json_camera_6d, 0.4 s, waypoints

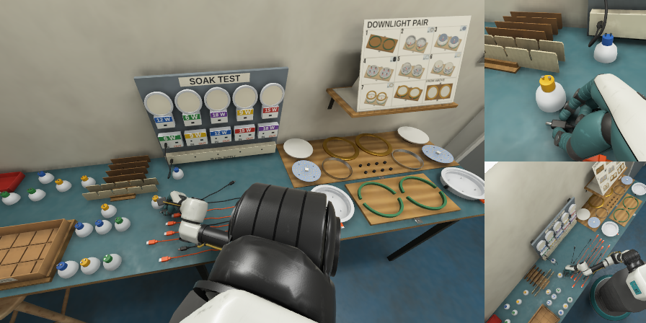R -307 195 795, -64 61 47, -18 -71 68, 3, tips 16 34 123, 16 61 124, 7 44 70, -10 40 63, -21 39 56. Base. Head -69 46. Camera 722, 0 -69 -72
{"arm": {"position": [-0.307, 0.195, 0.795], "rotation": [-0.750, -0.353, -0.560, -0.177, -0.708, 0.683], "gripper": 0.003, "thumb": [0.016, 0.034, 0.123], "index": [0.016, 0.061, 0.124], "middle": [0.007, 0.044, 0.070], "ring": [-0.010, 0.040, 0.063], "little": [-0.021, 0.039, 0.056]}, "base": [0.000, 0.000, 0.000], "head": [-1.211, 0.801]}

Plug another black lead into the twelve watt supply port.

{"arm": {"position": [-0.307, 0.158, 0.756], "rotation": [-0.750, -0.352, -0.560, -0.178, -0.708, 0.683], "gripper": 0.014, "thumb": [0.014, 0.026, 0.124], "index": [0.015, 0.067, 0.125], "middle": [0.007, 0.043, 0.074], "ring": [-0.010, 0.040, 0.066], "little": [-0.021, 0.039, 0.060]}, "base": [0.000, 0.000, 0.000], "head": [-1.209, 0.801]}
